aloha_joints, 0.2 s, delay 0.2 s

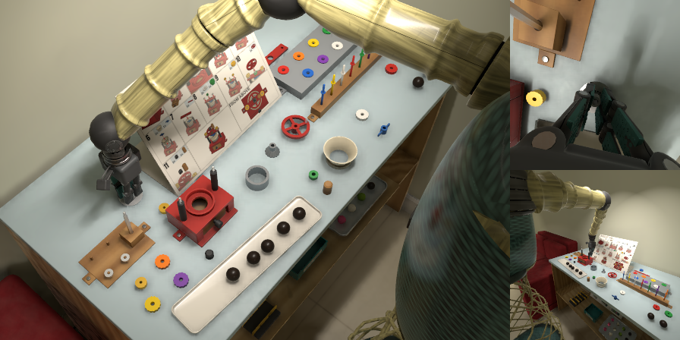R joints 96 -1 41 68 120 49 -31, 852 93 825, 0 0 -100, 100 -7 0, 13. Torso joints 792. Base. Camera 146 552 2062, 33 -46 -83, -81 -58 0
[1.677, -0.010, 0.716, 1.183, 2.089, 0.847, -0.547, 0.12, 0.792, 0.000, 0.000, 0.000]

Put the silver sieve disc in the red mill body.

[1.710, 0.000, 0.728, 1.213, 2.091, 0.862, -0.539, 0.00, 0.792, 0.000, 0.000, 0.000]
